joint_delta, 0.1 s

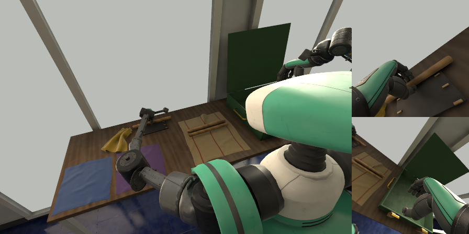R joints 125 82 -69 128 -85 99 -134, 377 -278 326, 0 0 -100, 100 0 0, 45, tips 15 17 124, 21 77 125, 4 77 125, -12 77 122, -28 80 110. L joints 79 43 -73 66 53 -43 31, 731 295 24, 20 0 -98, -98 0 -20, 15, tips 15 -31 124, 21 -61 125, 4 -61 125, -12 -60 122, -28 -58 109. Torso joints 224. Base. Camera -90 318 700, 75 -17 -63, -29 -95 -8

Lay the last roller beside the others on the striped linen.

R500499500499500500500500t500500500m500499500r500500500l500500500 L500499500498501499500485t501488496i500507498m500503499r500502499l500500500 B500500500
